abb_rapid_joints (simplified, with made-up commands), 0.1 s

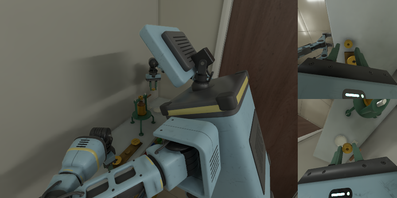R joints 128 42 -86 85 -81 103 -99, 553 -269 253, 1 1 -100, 61 80 1, 30. L joints 101 71 -86 127 -99 86 137, 388 319 54, 0 0 -100, 99 -15 0, 46. Torso joints 425. Base. Camera -58 530 636, 58 -70 -43, -78 -63 -3
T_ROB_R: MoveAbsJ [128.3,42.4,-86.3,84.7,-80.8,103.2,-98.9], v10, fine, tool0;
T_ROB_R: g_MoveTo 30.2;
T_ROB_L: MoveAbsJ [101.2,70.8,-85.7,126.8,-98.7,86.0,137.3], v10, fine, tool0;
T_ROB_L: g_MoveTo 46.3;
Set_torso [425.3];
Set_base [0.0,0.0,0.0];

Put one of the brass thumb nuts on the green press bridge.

T_ROB_R: MoveAbsJ [132.4,35.6,-87.3,81.9,-77.1,104.3,-103.4], v400, fine, tool0;
T_ROB_R: g_MoveTo 24.4;
T_ROB_L: MoveAbsJ [101.4,70.9,-86.2,126.8,-98.7,85.8,137.3], v20, fine, tool0;
Set_base [-0.2,-0.1,0.0];
